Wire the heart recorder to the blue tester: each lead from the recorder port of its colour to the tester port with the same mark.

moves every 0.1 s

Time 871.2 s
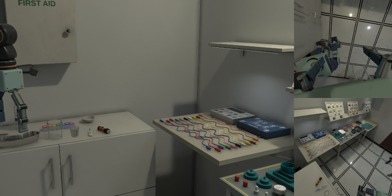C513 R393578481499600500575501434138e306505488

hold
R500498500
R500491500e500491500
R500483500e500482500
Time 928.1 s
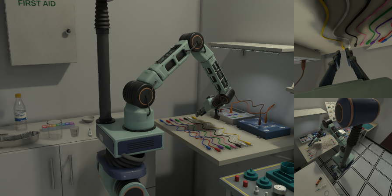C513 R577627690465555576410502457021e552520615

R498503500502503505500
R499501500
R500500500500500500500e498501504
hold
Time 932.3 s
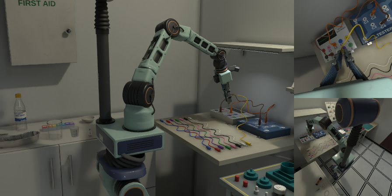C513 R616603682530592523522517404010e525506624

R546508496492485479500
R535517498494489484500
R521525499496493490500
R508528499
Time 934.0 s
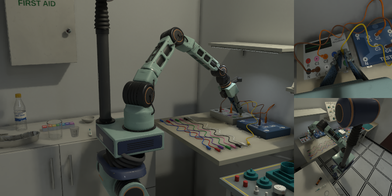C513 R632620681550584521541499409010e531516631

R499512499500500501500
R499515499499500502500
R498516499499500503500
R498517499
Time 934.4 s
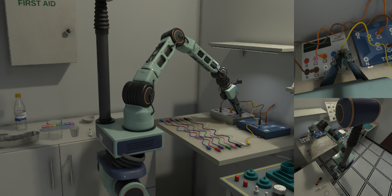C513 R632622681550584522541499409010e532517631

R498515499498500503500
hold
R498512498
R498507499499500502500
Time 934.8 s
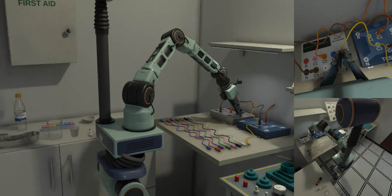C513 R632622681550584522541499409010e532517631

R499503499500500501500
R499502500
hold
hold
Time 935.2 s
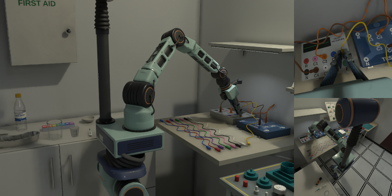C513 R632622681550584522541499409010e532517631

R499502500500500500510
hold
hold
hold
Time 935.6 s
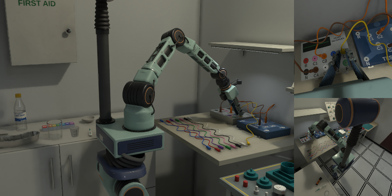C513 R632623681550584522541499409021e532517631

hold
hold
R497495499
R494489497
R490478495
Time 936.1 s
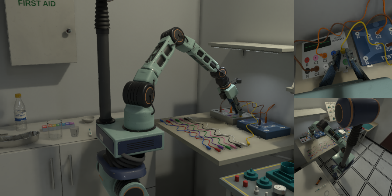C513 R631621681550584522541499409021e531515630

R486469494499500501500
R483460492497498502500
R483459488494496504500
R483467478488492508500
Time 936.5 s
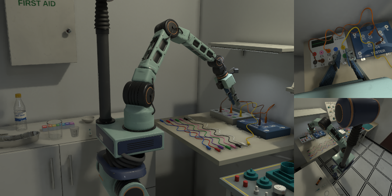C513 R624605677547586520544497410021e523505624

R482480468482489512500e500491490
R481494454479486514500e505495492
R479504444478485515500
R478512438479486514500
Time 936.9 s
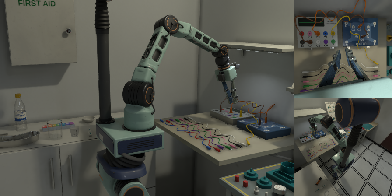C513 R615600658527596501563483424021e524502620

R478518439479487514500
R482523438478487515500
R490527440477487516500
R502531445475487517500
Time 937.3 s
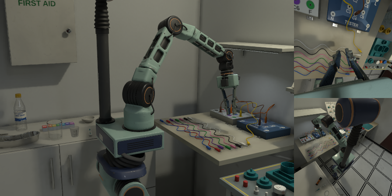C513 R608609632509596474580478445021e529504619

R514532454474488518500
R524532464473488520500
R529529473473487520500
R526524482475487518500
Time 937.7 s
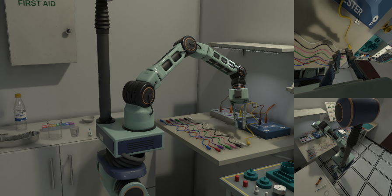C513 R617622616491579439594486469021e549530629

R520520488478488517500
R512514493483490512500
R506509495489493508500
R502503498495496503500
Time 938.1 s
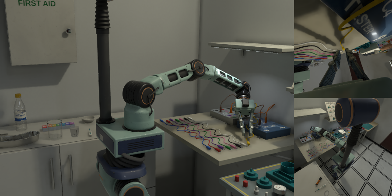C513 R623627612488559420599499484021e558556631

hold
hold
R500500501500500500500
hold
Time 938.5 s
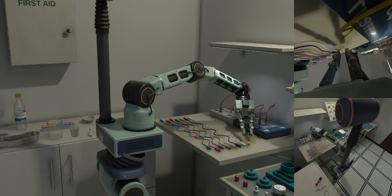C513 R623628612488558419599500485021e558557631

hold
R500502494
R499503488
R497504483
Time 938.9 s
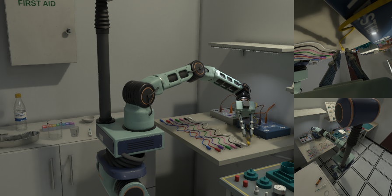C513 R623629609488558419599500485021e558556631

R496507481
R497510483e497495502
R499511488
R499510495
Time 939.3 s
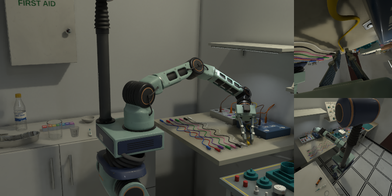C513 R622632602488558419599500485021e557553632

R499507498
hold
R500502499
R500502499500500500490
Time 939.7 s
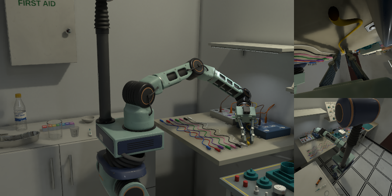C513 R621634602488557419599500485020e557553632

R500502499500500500490
R500502499500500500490
R501502500500500500488
hold
